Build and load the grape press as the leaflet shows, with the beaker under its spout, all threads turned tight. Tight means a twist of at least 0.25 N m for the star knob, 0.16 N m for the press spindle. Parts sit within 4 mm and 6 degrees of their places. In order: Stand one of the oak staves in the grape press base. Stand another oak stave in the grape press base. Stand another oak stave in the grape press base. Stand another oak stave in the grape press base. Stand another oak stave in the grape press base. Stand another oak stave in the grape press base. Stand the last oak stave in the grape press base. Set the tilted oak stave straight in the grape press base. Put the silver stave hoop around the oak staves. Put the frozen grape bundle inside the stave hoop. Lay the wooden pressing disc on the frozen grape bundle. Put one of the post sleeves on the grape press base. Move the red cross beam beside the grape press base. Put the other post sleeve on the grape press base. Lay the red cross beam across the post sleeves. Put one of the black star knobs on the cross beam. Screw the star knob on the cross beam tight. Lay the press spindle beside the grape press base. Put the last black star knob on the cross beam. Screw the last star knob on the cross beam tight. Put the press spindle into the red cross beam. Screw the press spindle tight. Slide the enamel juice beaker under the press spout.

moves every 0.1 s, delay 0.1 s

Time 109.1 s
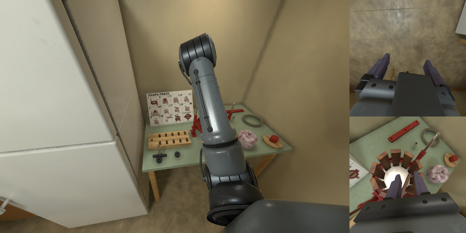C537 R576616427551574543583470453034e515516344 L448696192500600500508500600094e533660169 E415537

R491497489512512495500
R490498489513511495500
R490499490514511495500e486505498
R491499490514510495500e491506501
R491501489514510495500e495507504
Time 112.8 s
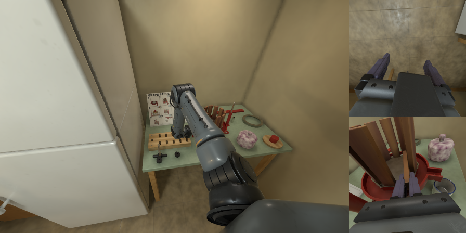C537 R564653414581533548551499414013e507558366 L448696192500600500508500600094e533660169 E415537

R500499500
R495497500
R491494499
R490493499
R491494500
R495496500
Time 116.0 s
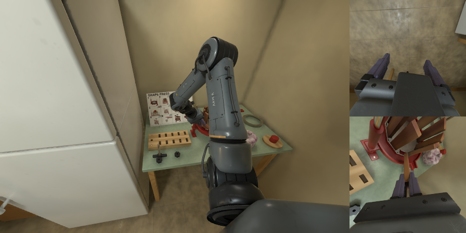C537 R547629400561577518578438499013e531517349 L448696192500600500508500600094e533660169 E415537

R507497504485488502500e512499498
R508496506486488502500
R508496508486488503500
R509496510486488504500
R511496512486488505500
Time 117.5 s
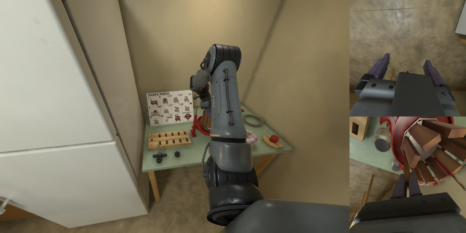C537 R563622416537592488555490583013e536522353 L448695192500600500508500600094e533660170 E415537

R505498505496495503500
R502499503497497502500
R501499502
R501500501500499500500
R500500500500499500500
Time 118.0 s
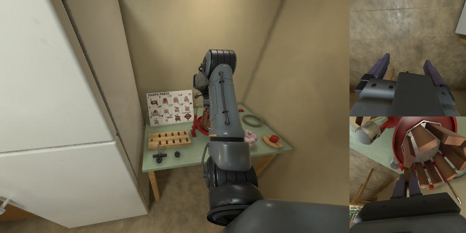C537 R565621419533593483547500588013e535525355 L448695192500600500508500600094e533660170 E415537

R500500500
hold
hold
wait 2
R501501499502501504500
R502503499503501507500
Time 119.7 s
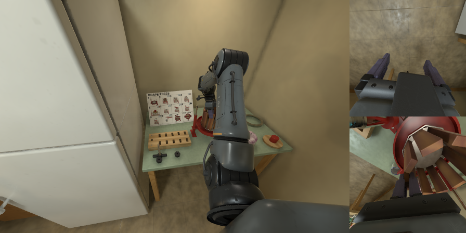C537 R566628418523596487547501588013e544525354 L448695192500600500508500600094e533660170 E415537

R500507500
hold
hold
hold
R500501500501500500514
hold
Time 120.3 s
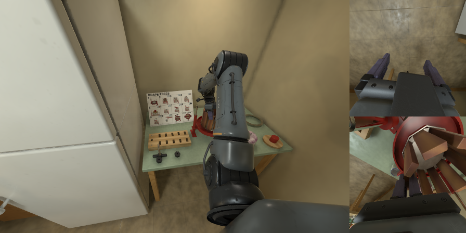C537 R566631418523596487547501588013e545526355 L448696192500600500508500600094e533660169 E415537

hold
hold
hold
hold
hold
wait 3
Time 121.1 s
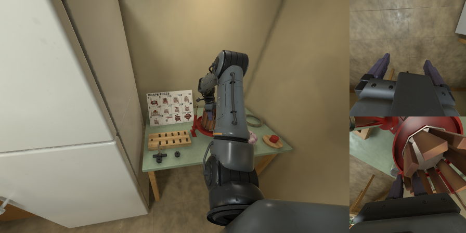C537 R566631418523596488547500588027e545526355 L448695192500600500508500600094e533660169 E415537

R500489500
R501470500
R510463499501503501517
R526469498504508502500
R541484497506512503500
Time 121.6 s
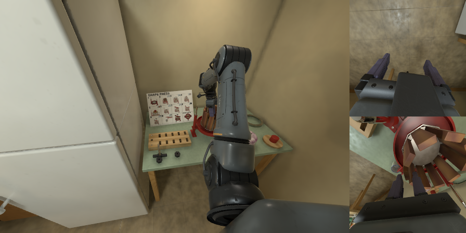C537 R567621418522597488548499588027e545521351 L448695192500600500508500600094e533660169 E415537

R550498496507514504500
R552507496508514505500
R552510496508515505500
R552510496507515506500
R552509497507515506500
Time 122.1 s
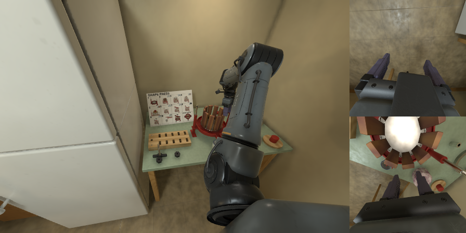C537 R593619416512599497569494572044e564521345 L448695192500600500508500600094e533660170 E415537

R552509497507515506500
R552510496506515506500
R551513496506515506500
R548519497505514506500
R540527497504511505500
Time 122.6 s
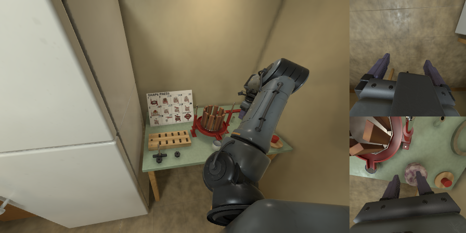C537 R622625414501600507588496548044e583532340 L448695192500600500508500600094e533660170 E415537

R528536498503508503500
R516536500502505502500
R505528501
R501517501
hold
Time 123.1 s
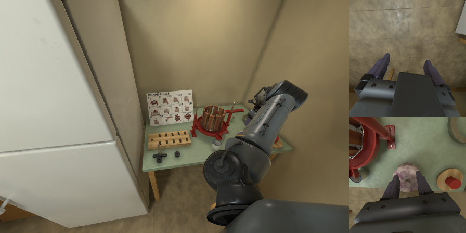C537 R635642413495599511593501536044e593548341 L448695192500600500508500600094e533660170 E415537

R500501500
hold
hold
B498498500
B493490501
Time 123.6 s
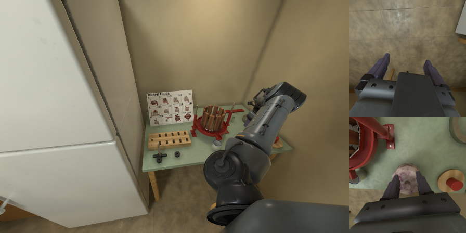C537 R635644413496599512593500536044e593549341 L448695192500600500508500600094e533660169 E415537

B485479502
B477469503
B471461503
B467455503
B464451504
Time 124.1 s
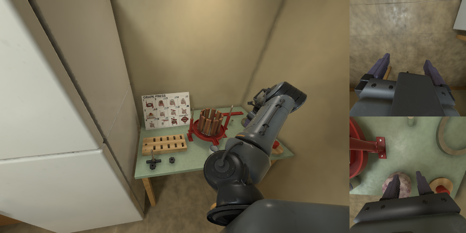C537 R635644413496599512593500536044e591549339 L448695192500600500508500600094e531660167 E415537

B463450504
B464451504
B467455504
B472461504
B478469503
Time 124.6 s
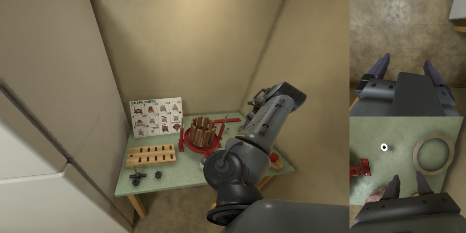C537 R636643413496599512593500536044e591549339 L448696192500600500508500600094e531660167 E415537

B488480501
B498491500
hold
hold
hold
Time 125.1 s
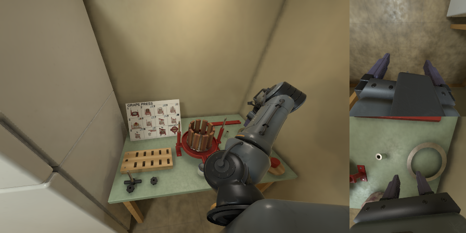C537 R635644413495599511593500536044e593549342 L448695191500600500508500600094e534660170 E415537

hold
hold
hold
hold
hold
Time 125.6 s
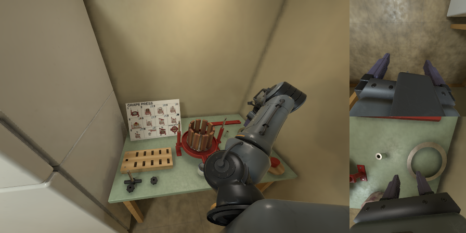C537 R635644413496599512593500536044e593549341 L448695192500600500508500600094e533660170 E415537

hold
R500503500
R501516501
R503531501500499500500
R502537501
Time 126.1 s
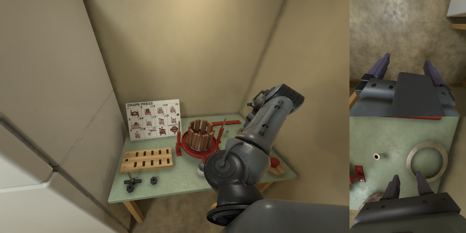C537 R636648413495599512593500536044e593551342 L448695192500600500508500600094e533660169 E415537

R501536501
R501527500
R500518500
R500508500
hold
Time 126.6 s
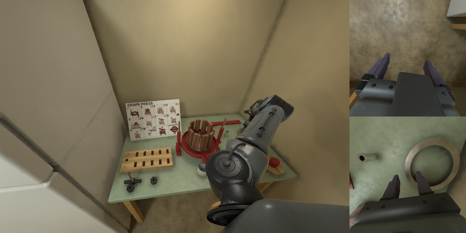C537 R636663414495599511593500537044e594563345 L448695192500600500508500600094e533660170 E415537

R500500500
hold
hold
R500513500
R500525500e500524503
R500530499e502530503
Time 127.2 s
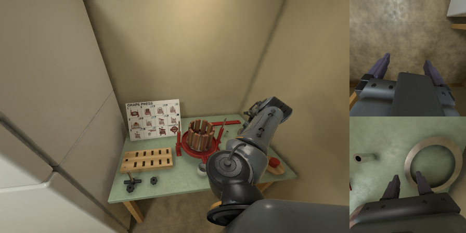C537 R636667414495599511593500537044e594565345 L448696192500600500508500600094e533660169 E415537

R500529499e499531502
R500522499e498526502
R501515500e497519503
R501507500e498511502
R500502500e499503500
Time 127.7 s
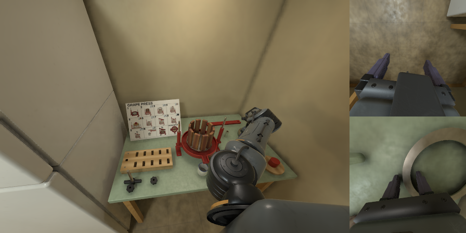C537 R636679413495599511593500537044e594581347 L448695192500600500508500600094e533660170 E415537

hold
R500500500500500500472
hold
R500500500
hold
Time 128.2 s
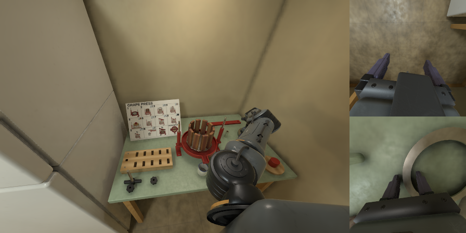C537 R636680413495599511593500537042e594581346 L448696192500600500508500600094e533660169 E415537

hold
hold
R500498500
R499486500500500499496
R497476498500499499500
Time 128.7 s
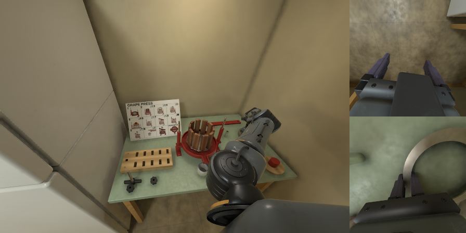C537 R636679413495599511593501537019e594581347 L448696192500600500508500600094e533660170 E415537

R486481493500494499500
R474491488499489500500
R472497487499489500500
R477499490500491500500
R485499493500494500500
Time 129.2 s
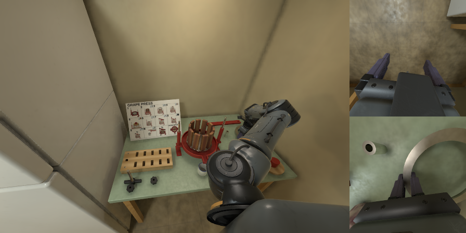C537 R626672408495599510587500549019e599566341 L448695192500600500508500600094e533660170 E415537

R491499496500496500500
R496500498
hold
hold
hold
R500498500 L500499500
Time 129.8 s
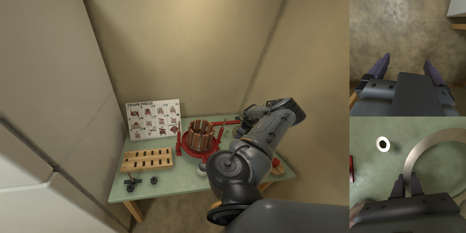C537 R622672406494599509584500554019e600562339 L448696192500600500508500600094e533660170 E415537

R500493500e501495499 L500494500e500494500
R501487500e501488499 L500488500e500487500
R501482501e500482500 L500482501e500481500
R500477501e500477500 L500478501e500479500
R500472501e500474499 L500473500e499479501
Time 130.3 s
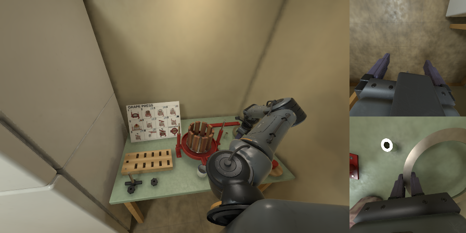C537 R622672406494599509584500554019e600564338 L448695192500600500508500600094e533661170 E415537

R500475500e500476499 L500475500e499480501
R500478500e500479500 L500479500e500480501
R500479500e500480500 L500481500e500480500
R501479501e500480500 L500480500e500480500
R501481500e500480500 L501481500e500480499
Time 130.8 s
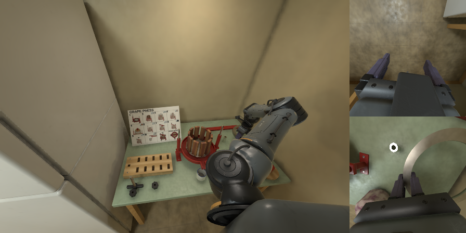C537 R622670406494599509584500554019e600561338 L448694192500600500508500600094e533660170 E415537

R500481500e500480500 L500481500e500480499
R500480500e500480500 L500481500e500480500
R500478501e500479500 L500479500e500480501
R500480501e500480500 L501481501e500480500
R500480500e500480500 L500481500e500480500
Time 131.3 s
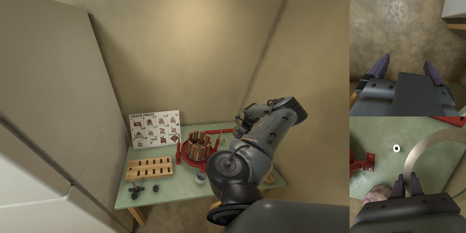C537 R622670406494599509584500554019e600562338 L448694192500600500508500600094e533661170 E415537

R501480500e500480500 L500480500e500480500
R501480500e500480500 L500481500e500480500
R500484501e500483501 L500485500e501480498
R500491500e500489501 L500491500e501485498
R500497500e500496501
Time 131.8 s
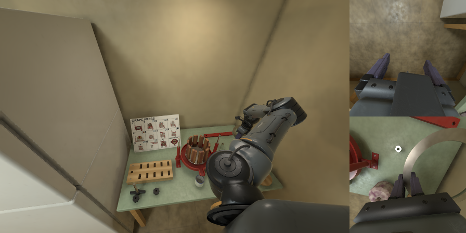C537 R622672406494599509584500554019e600563339 L448695192500600500508500600094e533660169 E415537

Re500499500
hold
hold
hold
R499480499500499499500
R496460498
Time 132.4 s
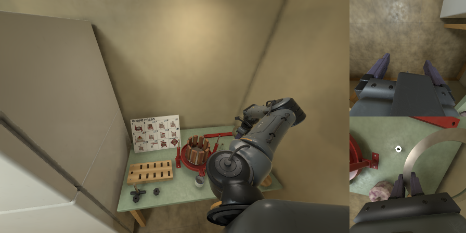C537 R622672406494599509584500554019e600563339 L448696192500600500508500600094e533660170 E415537

R490452496500496499500
R482454493500492500500e489453490
R472462487500488500500e473442497
R462470482499485500500e461441502
R456481478499483500500e459452503
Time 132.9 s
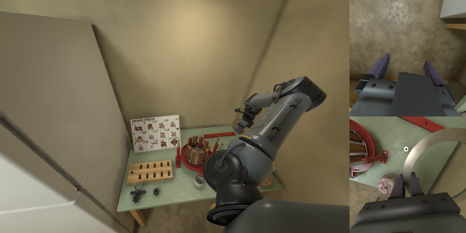C537 R614650403494599509577499564019e594539334 L448696192500600500508500600094e533660170 E415537

R455490477499482500500e462463503
R455495477499482500500e465471504
R454498478500482501500e468477503
R454500478500481501500e468481503
R455500478500481500500e466483504
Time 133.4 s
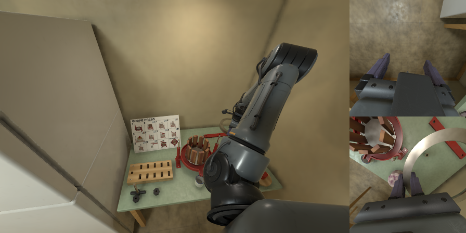C537 R590644391492600505552500586019e573519336 L448696192500600500508500600094e533660169 E415537

R455499478500482500500e464484504
R454499478500482501500e463487504
R454500478500482501500e460489504
R455500479500482501500e455492505
R455504479500482501500e452497508
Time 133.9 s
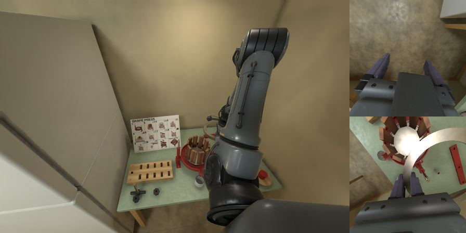C537 R564645379491600502519500598019e553511338 L448696192500600500508500600094e533660169 E415537

R457511479500482501500e462502509
R466523483500486501500e482511514
R476532489500491501500e496520521
R488530494501495501500e502521521
R496522498
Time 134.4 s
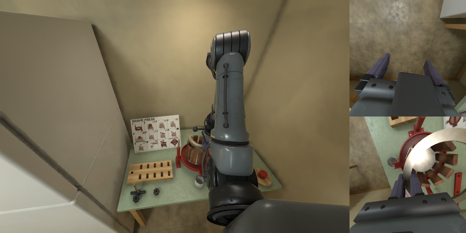C537 R544654369489599498490501600019e537514345 L448695192500600500508500600094e533660169 E415537

R499511500
hold
hold
hold
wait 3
R500504500498499501500
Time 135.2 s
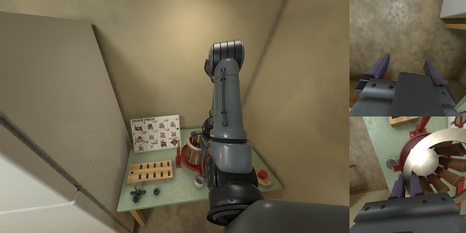C537 R543660368489599499488500599019e538519350 L448695192500600500508500600094e533660170 E415537

R500509500496499502500
R500511500497500501500
R500511500
R500512500 L500500500
R499516497
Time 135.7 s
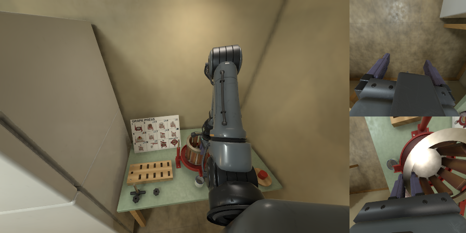C537 R543664369488599495488504599019e539522352 L448696192500600500508500600094e533660169 E415537

R499516494
hold
hold
hold
R498510491
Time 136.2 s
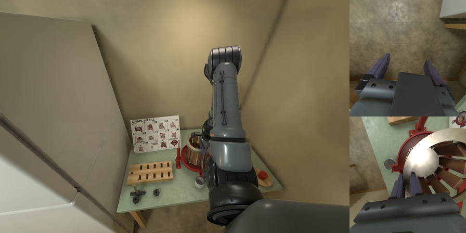C537 R544664370488599497488502599019e539523352 L448696192500600500508500600094e533660169 E415537

R498504491
R499499493
R499494497
R500491500
R500490501
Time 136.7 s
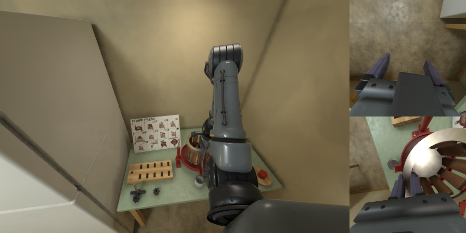C537 R543662368487599494488504599019e539521352 L448695192500600500508500600094e533660170 E415537

R500493500
hold
hold
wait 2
R500506501
R500511501
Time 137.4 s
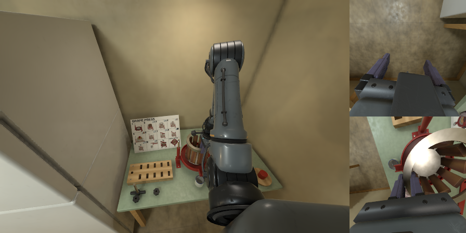C537 R543660368487599494488504599019e538519350 L448695192500600500508500600094e533660170 E415537

R500512500
R500511500
R500512500
R500511500
R500508500
